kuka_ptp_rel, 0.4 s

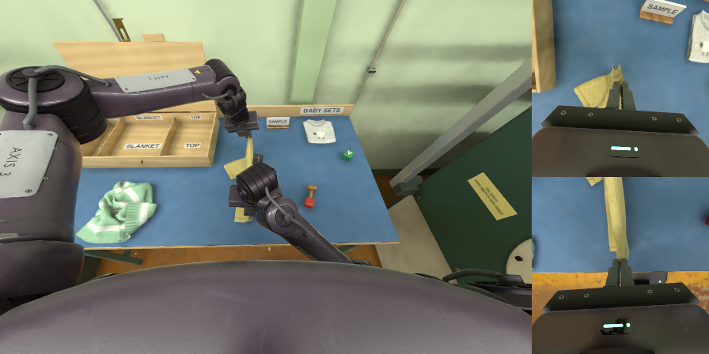R joints 9 4 -54 124 17 -112 -140, 343 54 161, 18 17 -97, 1 -99 -17, 3. L joints 96 21 -108 75 -58 -3 -33, 641 69 166, 34 -13 -93, 1 -99 14, 4. Torso joints 768. Base. Head 0 57. Camera 126 1 665, 54 0 -84, 0 -100 0

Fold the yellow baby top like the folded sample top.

R: PTP_REL {A1 -4.71, A2 2.65, A3 3.74, A4 0.83, A5 0.18, A6 1.78, A7 -4.25}
R: GRIP(1.2)
L: PTP_REL {A1 -3.65, A2 -4.32, A3 -0.01, A4 -3.55, A5 2.64, A6 -1.32, A7 0.91}
L: GRIP(2.1)
